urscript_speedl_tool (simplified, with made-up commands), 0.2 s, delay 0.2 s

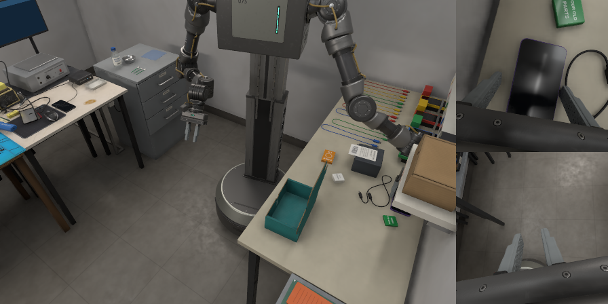R -188 863 1037, -20 82 -53, -94 0 35, 30. L 701 982 767, -21 91 -35, -85 0 52, 93. Base. Camera 997, -2 68 74, 100 2 0

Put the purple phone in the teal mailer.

right: speedl(in_tool([0.000, 0.000, 0.000, 0.00, 0.00, 0.00]), a=5)
right: rq_move(186)
left: speedl(in_tool([0.000, 0.000, 0.000, 0.00, 0.00, 0.00]), a=5)
left: rq_move(131)
set_base([0.000, 0.000, 0.00])
